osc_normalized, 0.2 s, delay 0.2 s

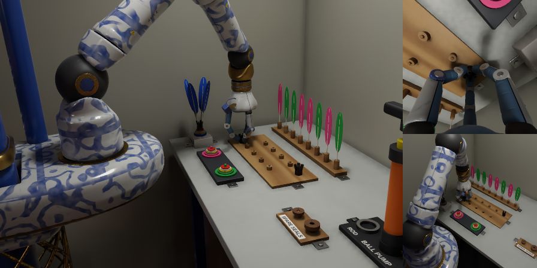R 515 130 27, 0 0 -100, -7 100 0, 11, tips 0 -13 146, 13 6 146, -12 7 147. Base. Camera -19 -911 475, 34 88 -35, 92 -38 -6

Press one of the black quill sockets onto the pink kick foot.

[-0.098, -0.060, 0.132, 0.000, -0.002, 0.021, 1.00, 0.000, 0.000, 0.000, 0.000, 0.000, 0.000, 0.000, 0.000, 0.000, 0.000, 0.000, 0.000]
